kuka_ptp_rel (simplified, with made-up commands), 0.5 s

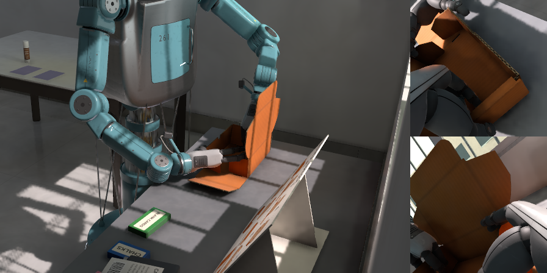R joints 13 24 -22 68 135 -53 -41, 438 -114 63, -11 98 -14, 97 13 18, 96, tips 15 -20 119, 21 112 122, 4 113 121. L joints 58 24 -79 88 62 -65 -18, 427 62 26, -6 29 -96, -18 94 29, 14, tips 15 -30 124, 15 -74 125, 7 -44 74. Torso joints 342. Base. Camera 1202 -1305 763, -52 74 -42, 80 59 5

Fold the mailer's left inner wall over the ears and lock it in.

R: PTP_REL {A1 0.12, A2 -0.06, A3 0.02, A4 -0.30, A5 0.04, A6 -0.18, A7 -0.09}
R: SET_middle({middle_x -0.9, middle_y 0.6, middle_z 0.2})
L: GRIP(0.0)
L: SET_thumb({thumb_x 4.3, thumb_y -36.1, thumb_z -17.8})
L: SET_index({index_x 4.9, index_y 30.7, index_z -12.9})
L: SET_middle({middle_x 0.0, middle_y -0.7, middle_z -4.5})
